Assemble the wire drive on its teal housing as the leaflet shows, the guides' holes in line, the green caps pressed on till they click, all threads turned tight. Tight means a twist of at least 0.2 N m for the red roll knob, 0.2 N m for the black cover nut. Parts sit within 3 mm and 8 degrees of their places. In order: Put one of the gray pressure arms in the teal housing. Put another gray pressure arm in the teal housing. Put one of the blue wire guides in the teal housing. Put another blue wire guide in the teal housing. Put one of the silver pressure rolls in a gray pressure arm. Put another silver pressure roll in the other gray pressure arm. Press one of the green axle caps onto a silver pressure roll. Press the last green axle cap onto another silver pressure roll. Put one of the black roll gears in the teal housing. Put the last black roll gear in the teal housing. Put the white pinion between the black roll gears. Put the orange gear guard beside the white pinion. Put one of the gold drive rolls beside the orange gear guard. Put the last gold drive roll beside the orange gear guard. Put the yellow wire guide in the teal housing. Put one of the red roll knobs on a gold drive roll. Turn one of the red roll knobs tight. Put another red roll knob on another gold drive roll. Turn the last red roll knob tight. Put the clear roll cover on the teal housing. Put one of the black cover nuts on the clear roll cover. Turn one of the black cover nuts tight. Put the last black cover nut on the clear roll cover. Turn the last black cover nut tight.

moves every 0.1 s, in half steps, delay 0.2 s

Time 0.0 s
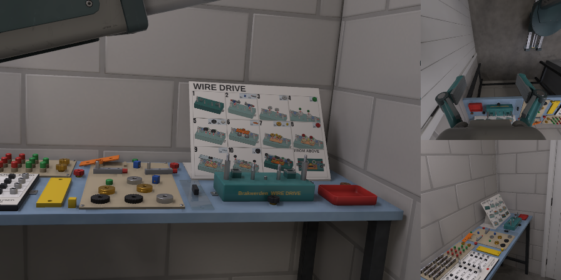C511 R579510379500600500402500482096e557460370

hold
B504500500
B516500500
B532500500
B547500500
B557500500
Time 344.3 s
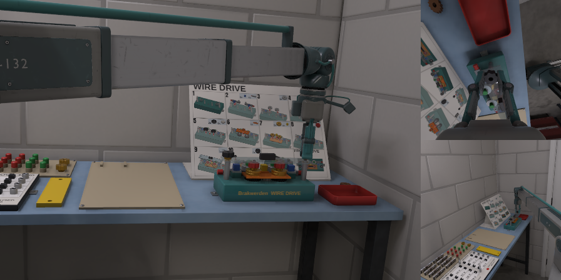C511 R566555516500600500481500402026e548499499

R500500500500638500500
R500500500500638500500
R500500500500638500500
R500500500500636500500
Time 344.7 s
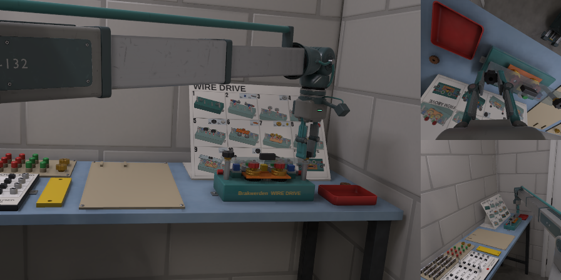C511 R566555516500600500416500446026e549499499

R500500500500636500500
R500500500500636500500
R500500500500638500500
R500500500500638500500
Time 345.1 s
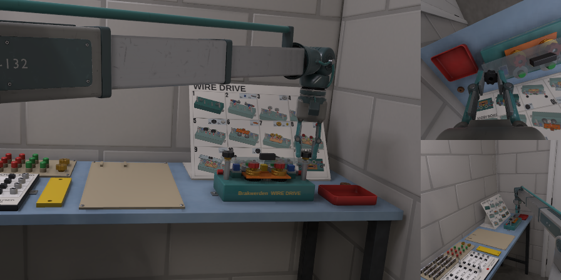C511 R566555516500600500403500523026e549499499

R500500500500638500500
R500500500500638500500
R500500500500638500500
R500500500500638500500
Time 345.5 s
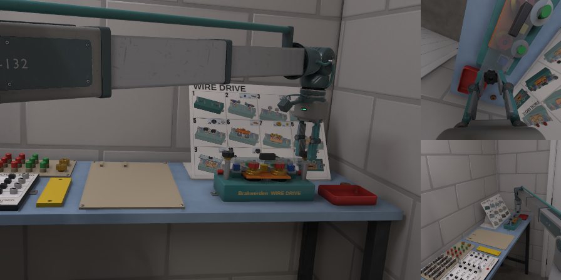C511 R566555516500600500459500591026e548499499

R500500500500636500500
R500500500500636500500
R500500500500636500500
R500500500500638500500
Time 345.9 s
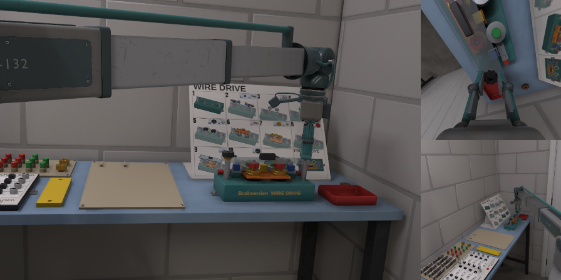C511 R566555517500600500537500593026e548499499

R500500500500638500500
R500500500500638500500
R500500500500638500500
R500500500500638500500
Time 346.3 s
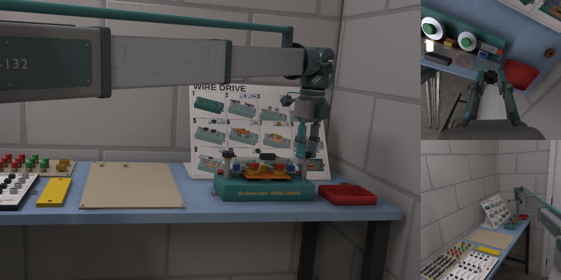C511 R566555517500600500593500537026e548499499

R500500500500630500500
R500500500500592500500
R500500500500548500500
hold
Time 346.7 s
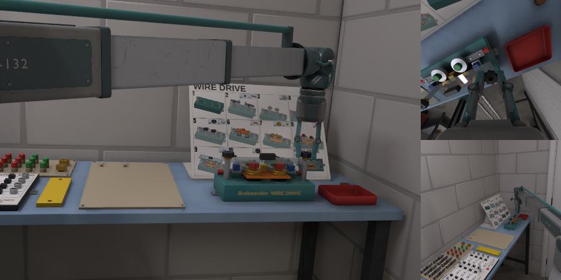C511 R566555517500600500595500468026e548499499

hold
hold
R500500500500486500510
R500500500500464500506
